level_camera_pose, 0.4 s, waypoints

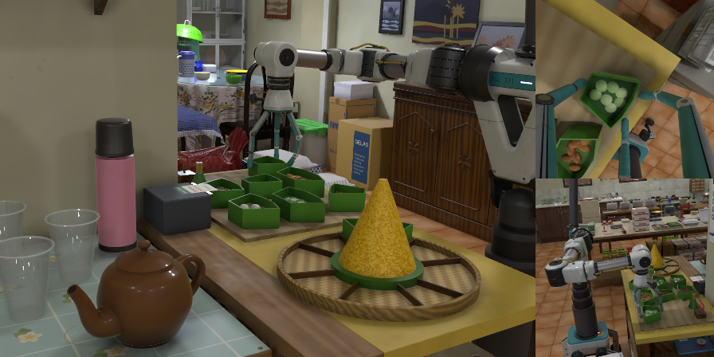R 37 415 1765, 0 100 0, 86 0 51, 92, tips 0 -85 199, 31 18 199, -31 18 200. Base. Camera 463, 1 25 97, 100 -3 0
R509604691500600500586500551092t500500500i500500500m500500500 B500500500

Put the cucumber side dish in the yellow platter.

R509604691500600500585500552066t500512501i488493500m512493500
